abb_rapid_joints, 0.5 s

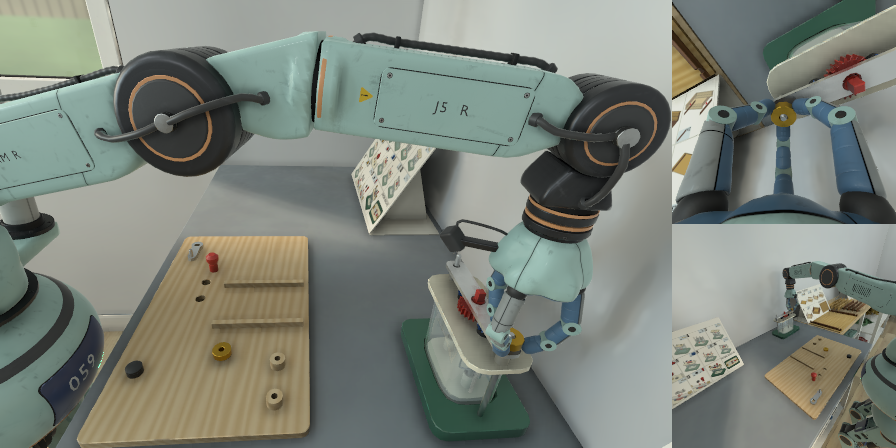R joints 10 62 28 1 85 -45, 685 -128 174, 0 -1 -100, 82 57 0, 23, tips 0 -20 146, 17 9 146, -17 9 146. Torso joints 313. Base. Camera 439 -411 492, 9 86 -49, 100 -8 4
MoveAbsJ [10.5,61.8,28.1,0.5,85.1,-45.1], vmax, fine, tool0;
g_MoveTo 23.3;
Set_thumb [0.0,-20.2,145.7];
Set_index [17.4,9.5,145.8];
Set_middle [-16.9,8.7,145.8];
Set_torso [313.2];
Set_base [0.0,0.0,0.0];

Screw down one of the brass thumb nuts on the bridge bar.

MoveAbsJ [10.5,61.0,29.6,0.9,84.2,17.8], vmax, fine, tool0;
g_MoveTo 8.7;
Set_thumb [0.0,-6.8,139.6];
Set_index [-2.2,-0.4,134.8];
Set_middle [1.1,-1.4,135.3];
Set_base [0.1,0.0,0.0];
